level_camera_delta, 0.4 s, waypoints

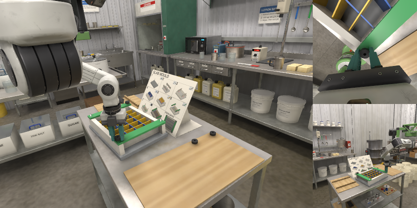R -194 419 647, 0 100 0, 100 0 0, 28. Base. Camera 526, -3 39 92, 100 7 0

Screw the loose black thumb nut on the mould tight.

R500499500500589500472 B500500500
